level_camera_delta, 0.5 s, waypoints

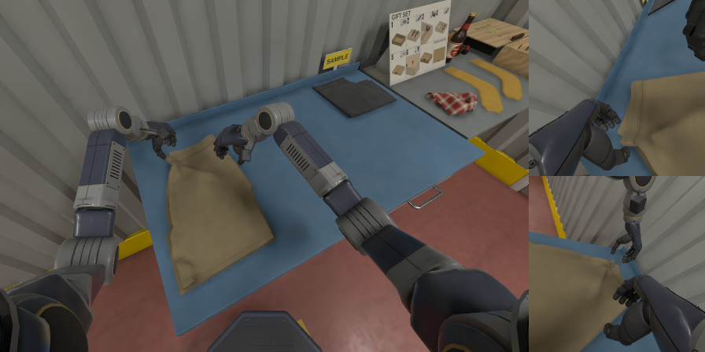R -102 526 468, -8 99 10, -92 -11 38, 44, tips 15 17 125, 21 76 125, 4 76 125, -12 77 121, -28 79 109. L -319 546 524, -4 100 2, -20 1 -98, 44, tips 15 -17 124, 21 -76 126, 4 -76 125, -12 -77 121, -28 -79 109. Base. Head 0 53. Camera 1447, 0 80 60, 100 0 0

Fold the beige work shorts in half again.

R518500531502507499501t500500499i500500500m500500500r500500500l500500500 L504498514504490498501t500501500i500500500m500500500r500500500l500500500 B500500500 E500500
